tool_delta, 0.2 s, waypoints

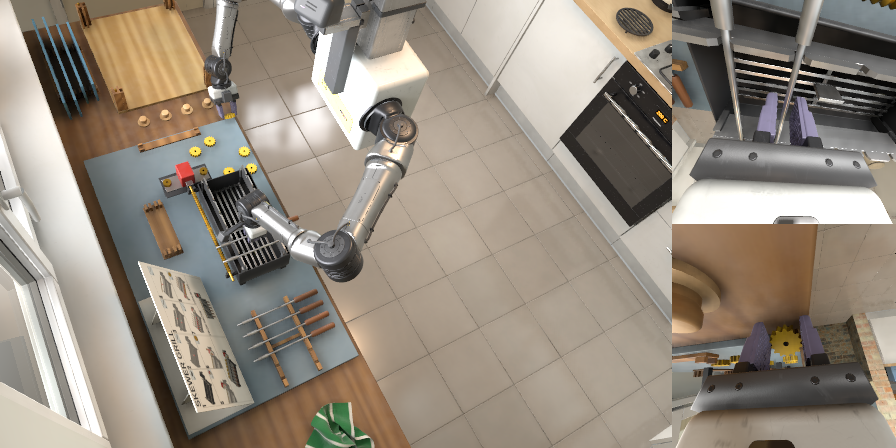R -147 1615 1307, 22 88 -42, 89 0 46, 38. L -20 1483 744, 0 100 0, -46 0 89, 19. Base. Camera 2454, 14 87 47, 99 -16 0

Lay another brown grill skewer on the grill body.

R499502500500501499491 L500499499500500500505 B500500500
